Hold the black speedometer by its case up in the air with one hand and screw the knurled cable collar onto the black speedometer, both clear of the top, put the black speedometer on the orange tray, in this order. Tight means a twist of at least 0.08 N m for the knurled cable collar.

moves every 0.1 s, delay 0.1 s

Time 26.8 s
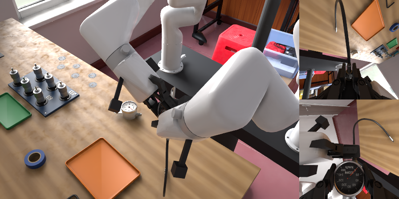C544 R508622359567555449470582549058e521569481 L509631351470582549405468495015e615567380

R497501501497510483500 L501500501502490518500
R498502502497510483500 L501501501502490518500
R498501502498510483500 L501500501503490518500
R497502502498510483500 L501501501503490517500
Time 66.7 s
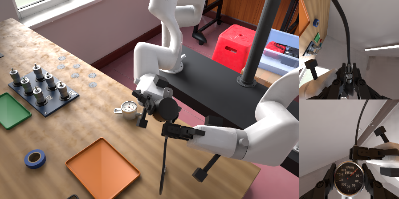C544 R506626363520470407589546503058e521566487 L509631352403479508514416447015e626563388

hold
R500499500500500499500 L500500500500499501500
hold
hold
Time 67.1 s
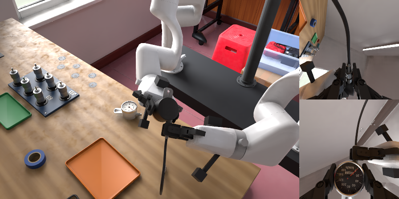C544 R506626363518469407590544502058e521566487 L509631352403477506517417447015e625563387

L500500500
hold
R500500500500501499500 L500500500500500501500
R500500500499501498500 L500500500500499502500
R500500500499501498500 L500501500500499502500
R500500500499501498500 L500501500500499502500
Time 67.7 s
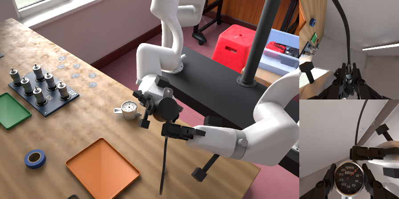C544 R506626363516468407591542501058e521566486 L509631352403475505519417447015e624563386

R500499500500501498500
hold
hold
hold
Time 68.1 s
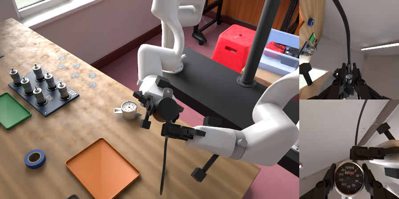C544 R506627363515468407591541500058e521566486 L509631352404474505520418447015e624563386

hold
L500500500500500500512
hold
hold
hold
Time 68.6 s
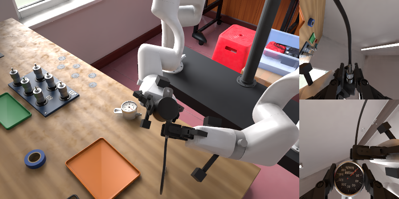C544 R506626363515467407591541500058e521566487 L509631352404474505520418447027e624563386

R500501499500499501500
R501500498500492504500 L503499500498498494500
R500498498500485509500 L505499500496498486500
R499495498501481518500 L504497501496505479500
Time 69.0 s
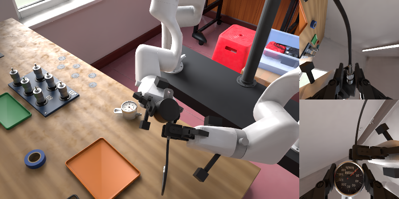C544 R507626362522468408590544507058e521566486 L510631352402479503516416449027e625563387

R499496497503481526500 L501500500496512473500
R499494497504482530500 L500498497495515470500
R499495498504483531500e499501498 L500498499495517469500
R500495497504483531500 L500499497496517469500
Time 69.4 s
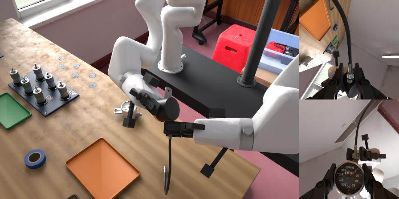C544 R507624361554485417563572529058e518568483 L510631353404518521475415454027e634561396

R502496497504482531500 L500499497496517469500
R502495497504483530500 L499499500496518469500
R502496498504483530500 L499500501496518469500
R504496498503483530500 L499501501496518469500
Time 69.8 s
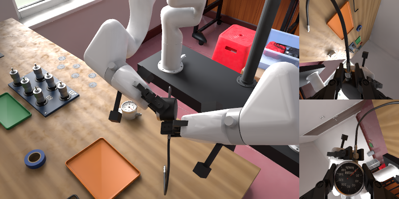C544 R507623360574522436511589544058e518569481 L510630352432561542427438472027e629562391

R504495497503483531500 L500501500496518469500
R504497498504483530500 L500501501496518469500
R505497498504484528500 L500502501496517470500
R504498498503488522500 L500502501498513476500
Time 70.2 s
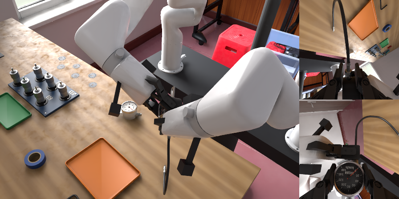C544 R509621359570556456462582544058e520571477 L509630352476584549403475495027e615568378

R503499499501492513500 L502502500499508485500
R502499500500496506500e505502496 L501501501500505493500
hold
hold
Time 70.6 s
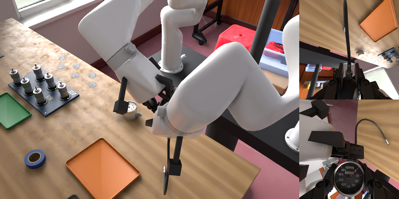C544 R510621359565565461449576541058e522572475 L510631352491586550401488503027e608572373

L500499500
R499499500
L500500500500500500473
hold
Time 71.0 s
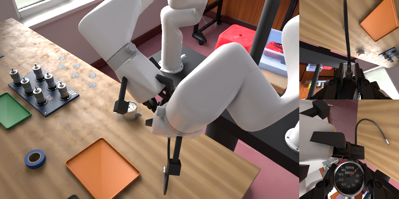C544 R510621359565565461449576541058e522572475 L510630352491586550401488503027e608572373

hold
hold
R500500500500501499500 L500500501500499501500
R499500500499504493500 L500500501501497507500
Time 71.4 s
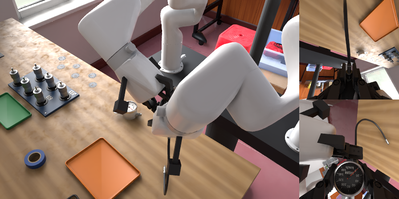C544 R510621359565565461450576541058e522572475 L510630352490586550401487503015e608572373

R498500501498508486500 L501499500503493513500
R497500501498510483500 L501499500503491517500
R497501501498511483500 L501499500502490518500
R497501501498511483500 L501499500502490518500
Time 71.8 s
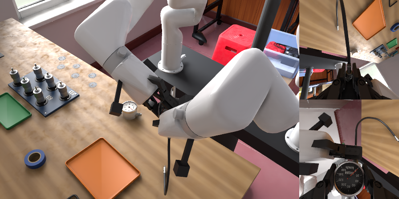C544 R509621359572551453469584544058e520571477 L510630352470581551405470493015e615568378

R497502502498511482500 L501499501502489518500
R497503502498511482500 L501500500502489518500
R497502502497511483500 L501500500502490518500
R498502501497511483500 L501499500502490518500
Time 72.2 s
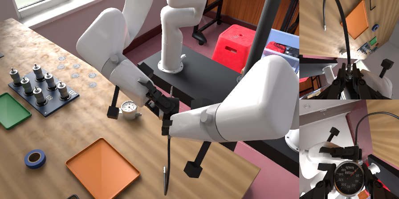C544 R508622360574531441499590544058e519569480 L510630352444568547418447478015e625563387

R498502502498511482500 L501500500502489518500
R497503502498511482500 L501500500502489518500
R498502502497511482500 L501500500502489518500
R498502502497511482500 L501500500502489518500
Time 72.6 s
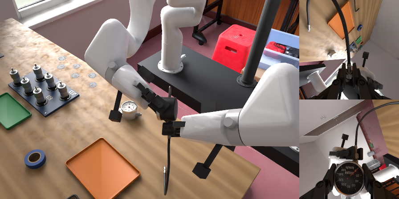C544 R507623360570511429527587540058e518568482 L510630352422550538438430466015e631561393

R498502502497511482500 L501500501502489518500
R498502501497510483500 L501500500502490518500
R499503501497510483500 L501501501502490518500
R499503502497511482500 L500501501503490518500
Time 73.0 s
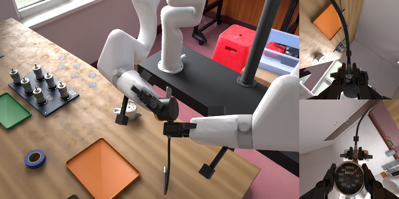C544 R506624361559492420554578532058e518568483 L510631352408528526463418457015e634561397

R499502502497511482500 L500500501503490518500
R500502501497511482500 L501501500502490518500
R501502501497510482500 L501500500502489518500
R501502501498510484500 L501501501502490517500
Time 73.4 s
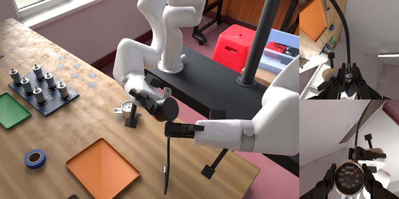C544 R506625362542476412576562520058e518567484 L510631352401503512491413451015e633561396

R501502501498508486500 L500500501502492515500
R501501500498507489500 L500500500502494512500
R501501500498505491500 L500500500501495509500
R501500501498504493500 L500500500501496507500
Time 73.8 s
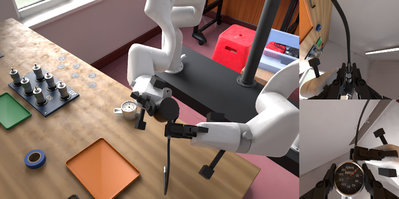C544 R506626362527469409588547510058e520567484 L511631352401484501513415449015e630562393

R500500500499503495500 L500500500500497505500
R501500500499502496500 L500501500500498504500
hold
hold
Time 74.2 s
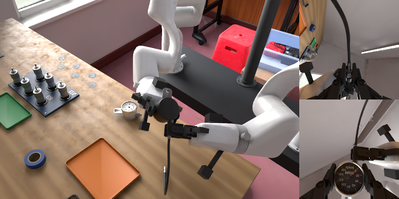C544 R506627362521466408591541506058e520567484 L510631352403477497521416450015e627562390

R500499500500500499500 L500500500500500501500
hold
hold
hold
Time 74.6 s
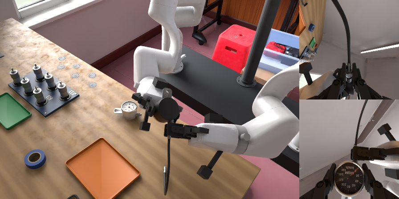C544 R506627362521466408591540506058e520567484 L511631352403476497522416450015e627562390

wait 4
R500499500499501498500
R500500500499502497500
R501500500499502496500
R500500500499502496500
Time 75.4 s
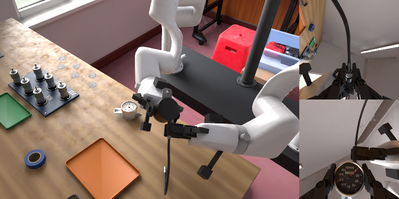C544 R506627363519465408592538504058e521567484 L510631352403476497522416450015e627562390

R500500500499502496500
R500500500500502496500
R500499500500502497500
R500499500500502497500
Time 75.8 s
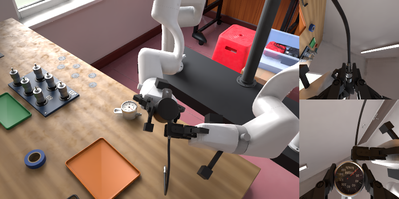C544 R507627363514464408594533502058e521567483 L511631352403476497522416450015e627562390

hold
L500500500
R500499500
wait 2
R501500500499501499500
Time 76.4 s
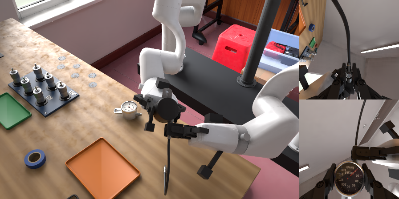C544 R507627363513463408595531500058e521567484 L510631352403476497522416450015e627562390

R501500500499501498500
R501500500499501498500
R500499500500501498500
R500499500500501498500
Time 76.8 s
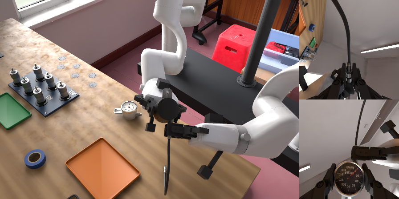C544 R507627363511462408595530499058e522567484 L511631352403477497522416450015e627562390

hold
R500499500499501498500
Re504501499
hold
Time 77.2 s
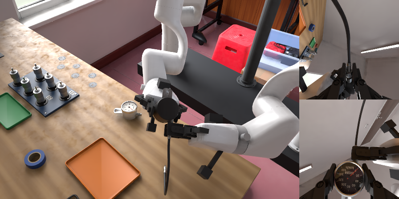C544 R507627363509462408596528498058e522567484 L510631352403476497522416450015e627562390

hold
hold
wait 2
L500500500500500500521
hold
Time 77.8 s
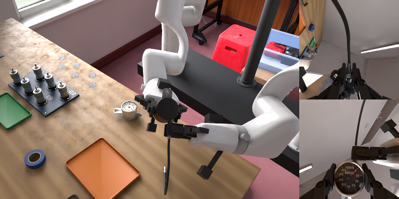C544 R507627363509462408596528498058e523567483 L510631352403476497522416450015e627562390

hold
hold
hold
hold
R500500500501498504500 L506502500
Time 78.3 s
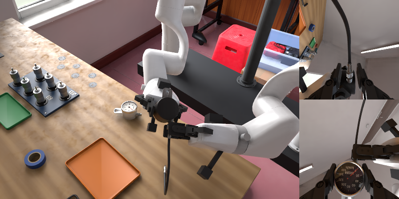C544 R507627363509462408596527498058e523567484 L510631352403476497522416450036e627562390

R499499499502494510500 L518505500
R498496498502491515500 L527504499500501498500
R498496498502490517500 L529500500499503494500
R497498499502490517500 L524494501499506491500
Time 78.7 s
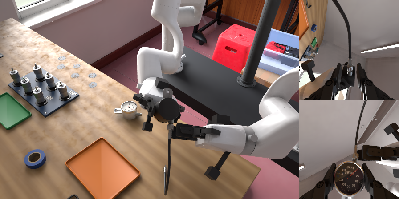C544 R507626362522466409591542507058e521567484 L518632352402479498520416449036e632561395

R495500498502490517500 L519492502499508488500
R494501497502490517500 L516490500498508487500
R495502497501490517500 L516488500497508486500
R495502498500491517500 L515488500498508485500
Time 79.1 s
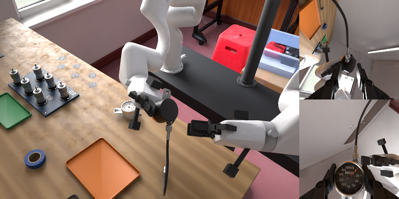C544 R505626361542476413576562519058e519568481 L527629353400495509500414450036e644562407

R495503498500491517500 L515488500498508485500
R495502498500491517500 L512492501498506489500
R495502497499491517500
R494503498499491517500 L501500500500501498500
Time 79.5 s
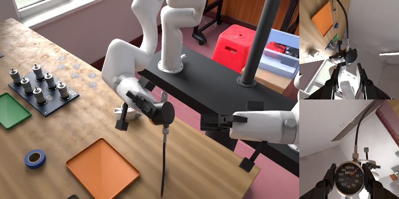C544 R503627360558488420555579528058e517570478 L532625354402513518480414453036e649563414

R493504498500491517500e500507488
R494503498500491517500
R495504497499491516500
R493504497499491516500
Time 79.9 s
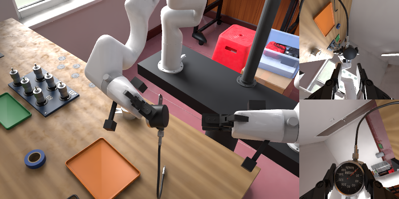C544 R501629359570503428529590532058e517573473 L532625353403514518479414453036e649563414

R492505497500491517500
R494504497499491517500
R494506497499491517500
R493507497500491517500
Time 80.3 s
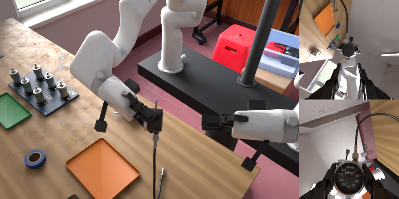C544 R498631358575517436506594533058e516576470 L532625354403514518479414453036e649563414

R492506497500491517500
R492507497498491516500
R491508496496491515500
R491509496494490515500
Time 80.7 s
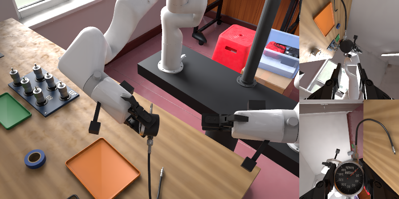C544 R495635357576537447475593529058e515580464 L532625354403514518479414453036e649563414

R491509496492490514500
R490510496492490513500e496513488
R490511496492490513500
R491512495491489513500
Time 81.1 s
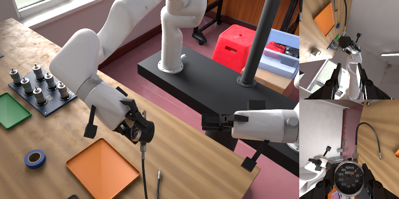C544 R491638355575546453456588515058e513584461 L532625354403514518479414453036e649563414

R490513495491490513500
R489513495491490513500
R490512496491490514500
R490513495492490514500
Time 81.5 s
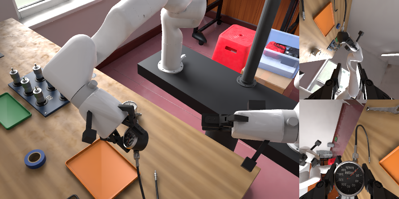C544 R487644353572555458437577493058e511590456 L532625354403514518479414453036e649563414

R490513496492490513500
R489513495491490513500
R490513496491490513500
R490513495491490514500
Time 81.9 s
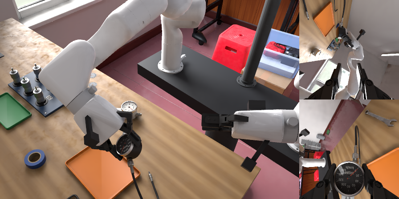C544 R483650351568562461427564476058e510593454 L532625354403514518479414453036e649563414

R490512495491490514500e502509494
R490512496492490514500
R491513497492490513500
R490512498491490513500
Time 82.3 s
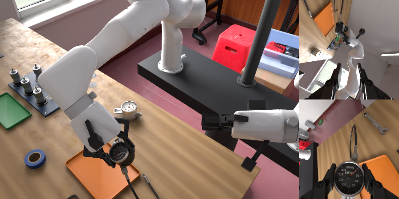C544 R478656349559571462421542455058e510596451 L532625354403514518479414453036e649563414

R489513499491490514500
R489515501492490514500
R485521504492490513500
R480527510493491512500
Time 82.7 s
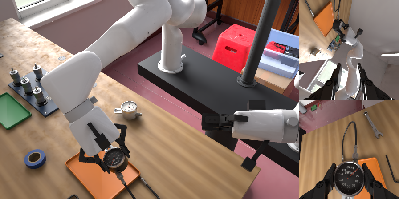C544 R474661348552576461423522440058e512597451 L532625354403514518479414453036e649563414

R478529517494492510500e504503498
R483525517495494508500
R487520515496496506500
R492512510498497504500
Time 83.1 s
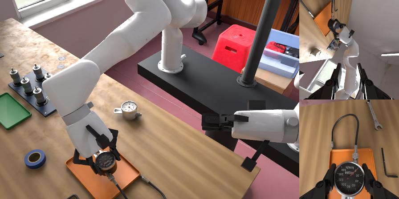C544 R466672354545579459429505430058e513598450 L532625353403514518479414453036e649563414

R496504505
hold
hold
R500500500
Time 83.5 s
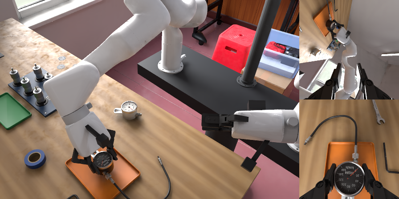C544 R464676356543580459430501428058e513598450 L532625354403514518479414453036e649563414

R500502500
R500504500501500501500
R500506500
R500505500
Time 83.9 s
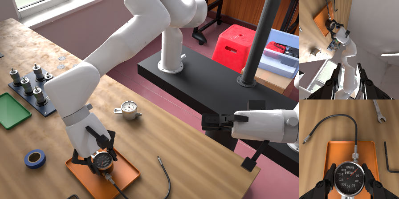C544 R464677356543581460430501428058e514598450 L532625354403514518479414453036e649563414

R500504500
R500503500
R500503500
R500503500
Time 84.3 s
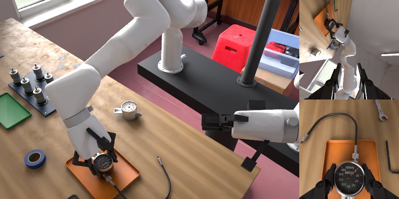C544 R464679356543581460430501428058e513599450 L532625354403514518479414453036e649563414

R500503500
R500499500
hold
hold
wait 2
